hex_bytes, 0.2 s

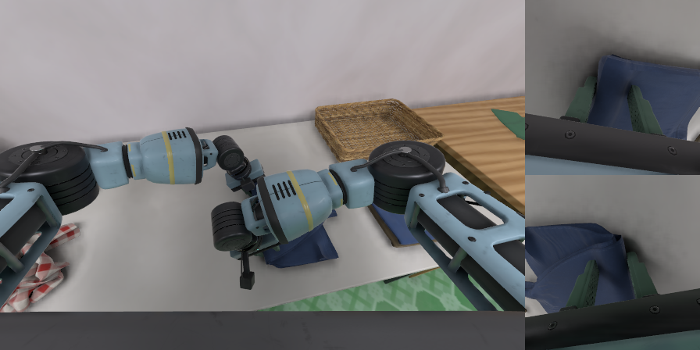R 16 521 171, 36 93 10, -90 38 -22, 37. L -18 520 369, 35 93 9, 90 -36 22, 41. Base. Head 0 50. Camera 543, 0 76 64, 100 0 0

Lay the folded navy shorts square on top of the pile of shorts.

8017F48088638087FBB2580081180478980B805AD5800800800800800
